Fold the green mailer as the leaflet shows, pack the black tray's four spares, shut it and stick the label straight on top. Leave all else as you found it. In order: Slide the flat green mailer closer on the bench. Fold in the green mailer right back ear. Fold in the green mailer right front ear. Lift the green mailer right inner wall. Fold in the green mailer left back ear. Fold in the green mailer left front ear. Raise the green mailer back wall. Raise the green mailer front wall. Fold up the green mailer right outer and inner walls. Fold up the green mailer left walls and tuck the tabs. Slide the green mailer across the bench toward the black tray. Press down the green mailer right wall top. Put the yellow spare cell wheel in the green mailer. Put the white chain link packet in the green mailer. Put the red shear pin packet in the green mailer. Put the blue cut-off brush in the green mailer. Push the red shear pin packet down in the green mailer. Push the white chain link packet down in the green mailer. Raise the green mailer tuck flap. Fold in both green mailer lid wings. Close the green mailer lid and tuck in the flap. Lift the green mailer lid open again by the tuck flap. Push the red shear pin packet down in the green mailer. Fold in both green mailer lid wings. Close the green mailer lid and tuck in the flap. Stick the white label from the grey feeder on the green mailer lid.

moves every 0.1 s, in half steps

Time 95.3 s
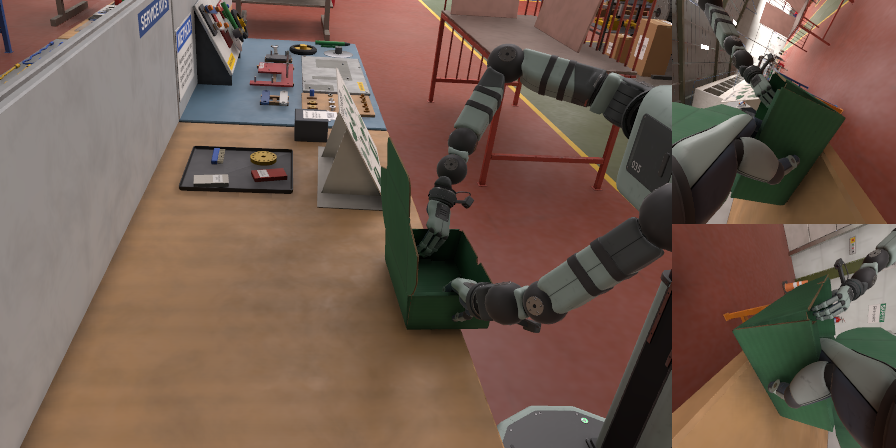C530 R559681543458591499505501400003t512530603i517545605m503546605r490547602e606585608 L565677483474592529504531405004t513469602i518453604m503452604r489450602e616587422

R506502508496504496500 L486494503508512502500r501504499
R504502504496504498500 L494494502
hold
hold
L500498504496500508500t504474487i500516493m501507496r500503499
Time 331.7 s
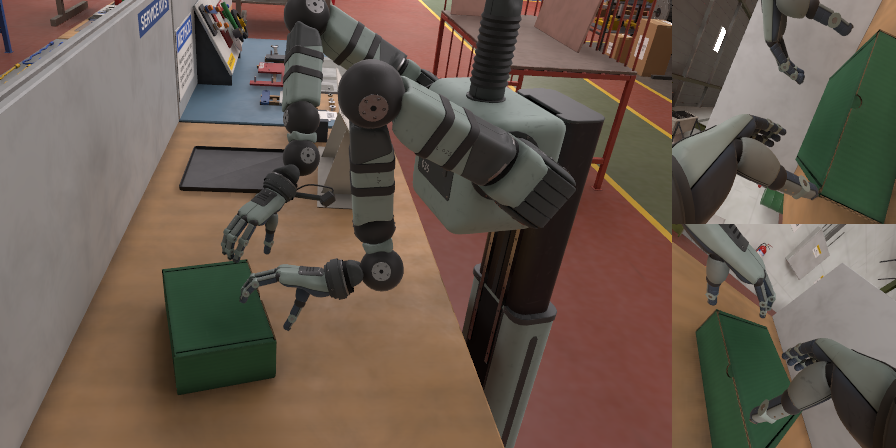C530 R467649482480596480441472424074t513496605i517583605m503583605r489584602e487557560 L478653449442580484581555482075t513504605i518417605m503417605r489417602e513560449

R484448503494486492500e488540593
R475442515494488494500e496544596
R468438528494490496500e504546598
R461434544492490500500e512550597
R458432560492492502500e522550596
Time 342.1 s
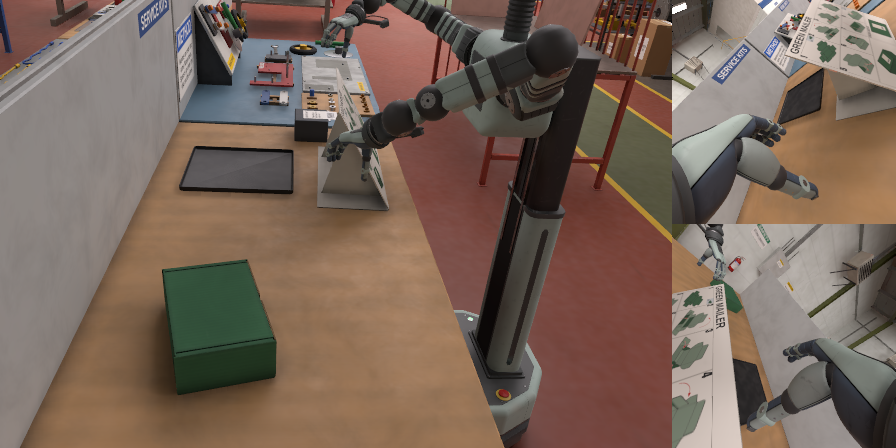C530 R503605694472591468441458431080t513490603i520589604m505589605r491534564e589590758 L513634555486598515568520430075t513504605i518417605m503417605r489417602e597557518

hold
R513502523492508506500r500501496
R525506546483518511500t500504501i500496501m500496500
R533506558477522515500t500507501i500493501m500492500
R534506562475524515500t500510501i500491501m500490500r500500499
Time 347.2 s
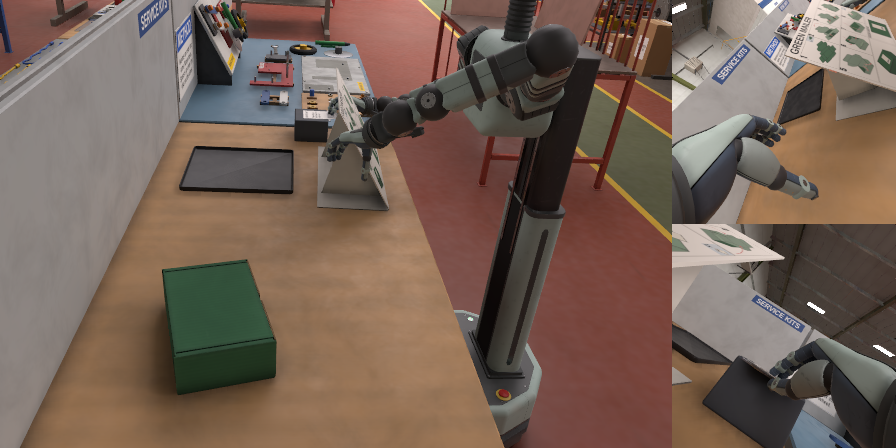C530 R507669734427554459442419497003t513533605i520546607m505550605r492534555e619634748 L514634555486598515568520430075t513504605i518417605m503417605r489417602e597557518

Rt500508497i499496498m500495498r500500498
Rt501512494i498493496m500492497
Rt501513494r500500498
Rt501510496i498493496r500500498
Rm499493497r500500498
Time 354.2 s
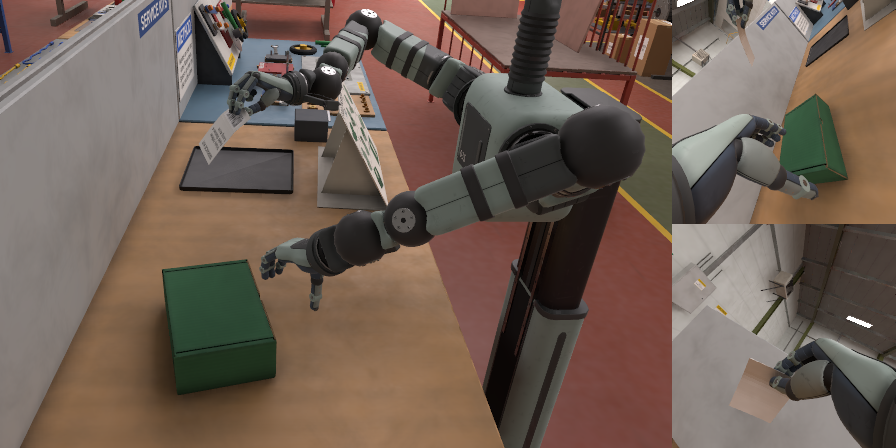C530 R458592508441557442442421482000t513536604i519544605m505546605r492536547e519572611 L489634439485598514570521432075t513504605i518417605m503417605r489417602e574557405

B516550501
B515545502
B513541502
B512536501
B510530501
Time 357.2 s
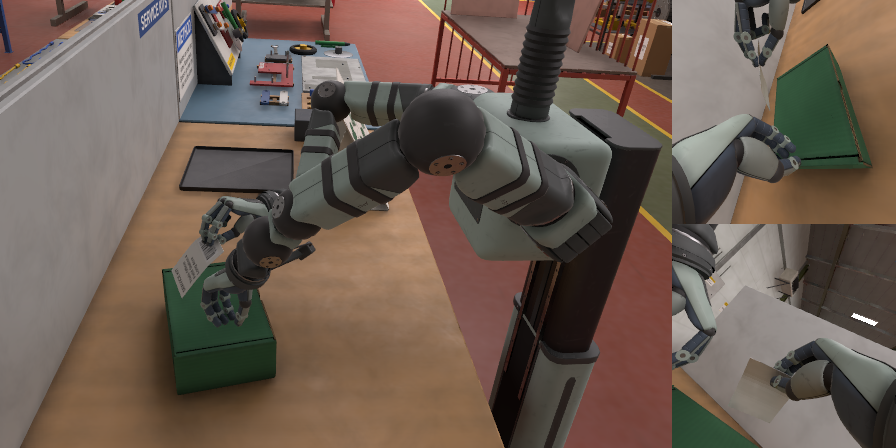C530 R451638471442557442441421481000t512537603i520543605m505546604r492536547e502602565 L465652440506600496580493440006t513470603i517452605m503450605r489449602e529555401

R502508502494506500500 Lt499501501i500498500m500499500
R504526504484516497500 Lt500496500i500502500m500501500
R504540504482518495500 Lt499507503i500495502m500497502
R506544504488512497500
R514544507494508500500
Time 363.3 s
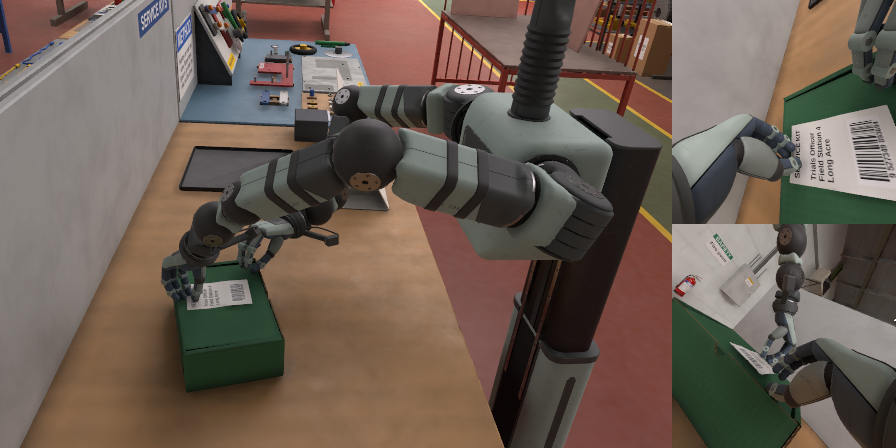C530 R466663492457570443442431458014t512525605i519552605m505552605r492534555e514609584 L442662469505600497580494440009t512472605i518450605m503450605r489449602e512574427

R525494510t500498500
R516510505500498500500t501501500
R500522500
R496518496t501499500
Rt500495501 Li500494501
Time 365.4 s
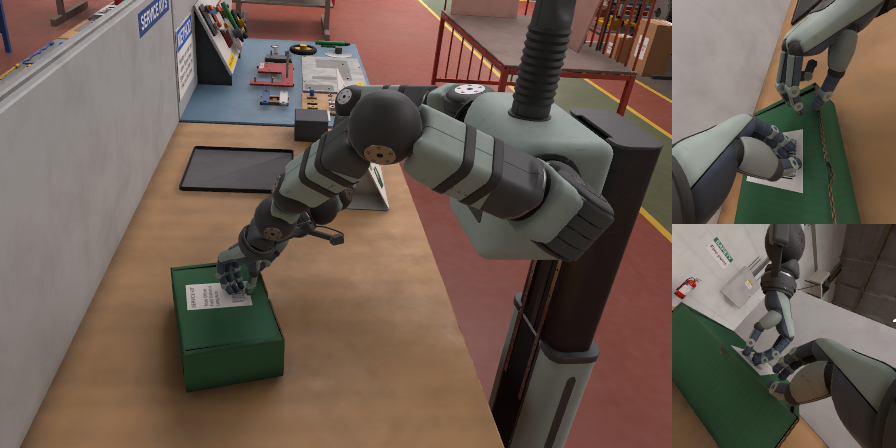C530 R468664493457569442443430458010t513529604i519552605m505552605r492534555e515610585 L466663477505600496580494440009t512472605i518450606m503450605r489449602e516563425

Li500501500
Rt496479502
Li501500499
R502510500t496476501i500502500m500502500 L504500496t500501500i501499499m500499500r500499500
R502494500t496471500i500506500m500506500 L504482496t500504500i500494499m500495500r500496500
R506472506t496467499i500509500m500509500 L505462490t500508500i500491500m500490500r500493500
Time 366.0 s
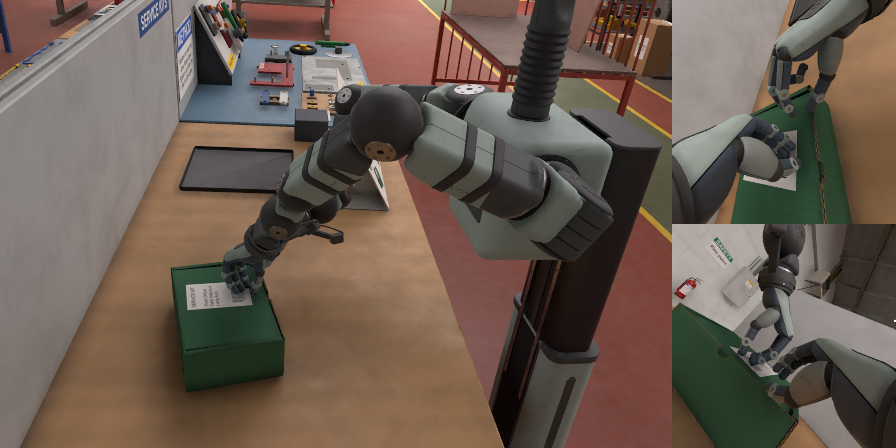C530 R468663493458570442443430458014t513526604i519553605m505553605r492534555e515609585 L467663477506600496580493440010t512472605i518450605m503450605r489449602e517562425

R512452531t496466497i500511500m500511500 L516448469t500510500i499490501m500489500r500490500
R515440555t498474496i500511500m500511500 L527444446t500511500i500489501m500489500r500490500
R504438568t502501500i500511500m500511500e566460564 L534446430t500511500i500489500m500490500r500489500
R490444574t503509502i500511500m500511500e571466558 L537450422t500512500i500489500m500490500r500489500
R477450577t502508502i500511500m500511500 L535452420t500512500i500489500m500489500r500488500
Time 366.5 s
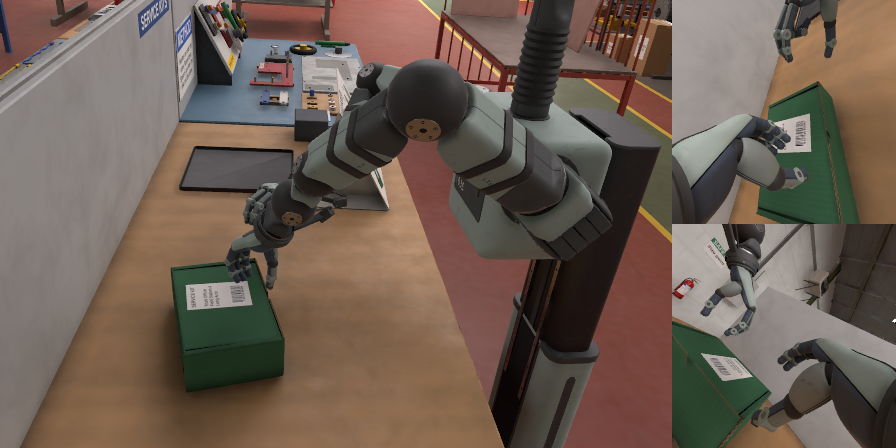C530 R468648508458570443442430458062t511497604i520571605m505571605r492534555e530598600 L473648462505600496580493440044t512488605i518432605m503432605r489432602e528550412

R472456574t501501501i500509500m500510500 L533454424t500512500i500489500m500489500r500488500
R474462565m500506500 L528460436t500510500i500491500m500491500r500490500
R483470549 L523470449m500494500e541490456
R492484528 L514484471
R498494506
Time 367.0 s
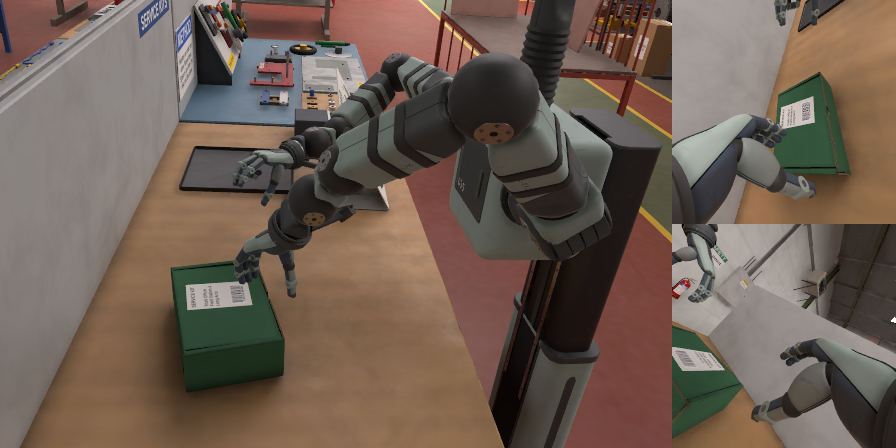C530 R463639524458570443442431458070t512498605i520580605m505580605r492534555e542595607 L480639447505600496580493440069t512502605i518420606m503420605r489419602e540545399

hold
hold
hold
L504498498
R506498498
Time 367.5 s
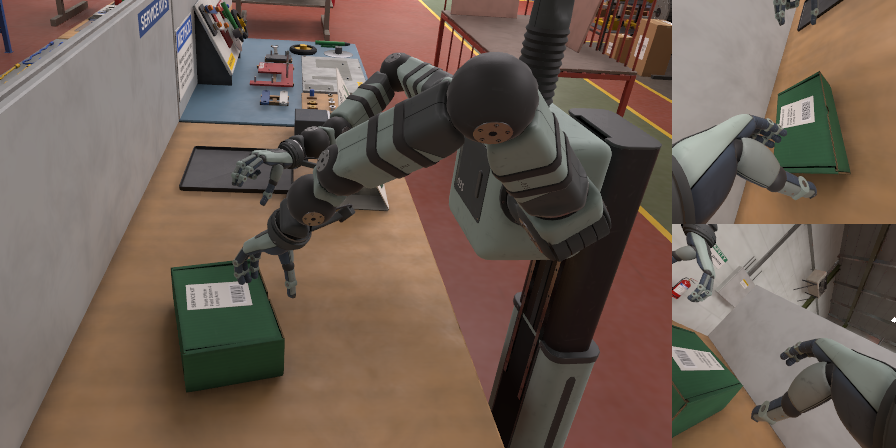C530 R462639524458570443442431458070t512498605i520580605m505581605r492534555e542595607 L480638447506600495580493440070t512502605i518420606m503419605r489419602e540544399

L504498496
R504500498
L502500498
hold
R502498498
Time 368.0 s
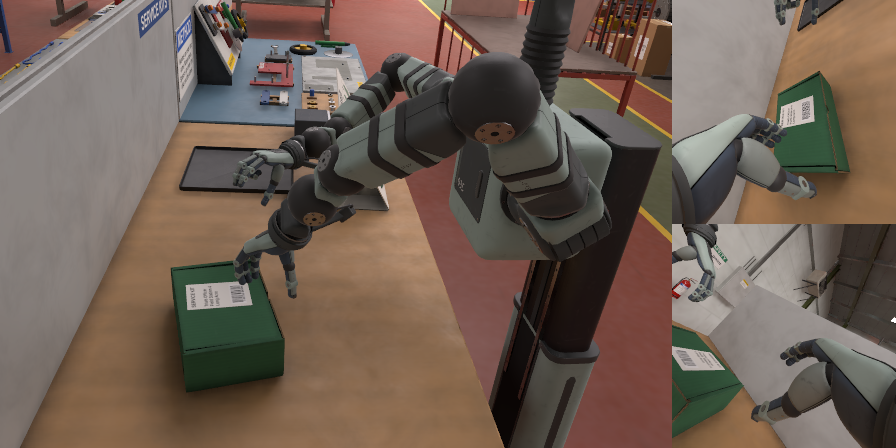C530 R463640524458570443442431458070t512498605i520580605m505581605r492534555e543595607 L480638447506600495580493440070t512502605i518420606m503419605r489419602e540544399

hold
hold
hold
hold
hold
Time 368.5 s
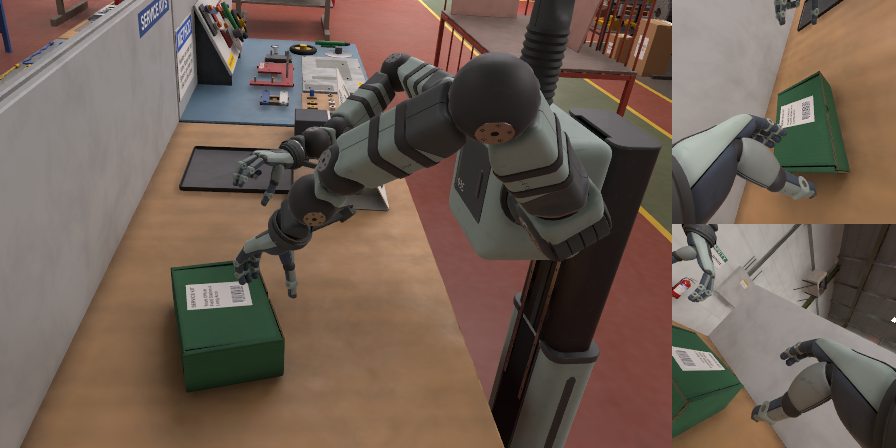C530 R463639524458570443442431458070t512498605i520580605m505581605r492534555e542595607 L480638447506600495580493440070t512502605i518420606m503419605r489419602e540544399

done
